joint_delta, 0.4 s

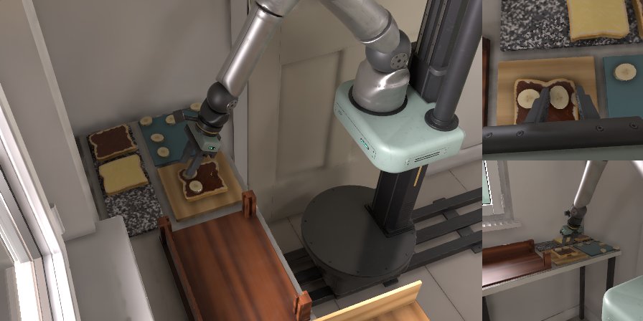R joints 0 36 2 114 -20 1 19, 612 13 60, 48 2 -88, 3 -100 0, 38. Torso joints 476. Base. Camera 840 1005 1118, -25 -65 -72, -93 36 -1

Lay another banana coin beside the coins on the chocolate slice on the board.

R700513637461455542406508 B500500500
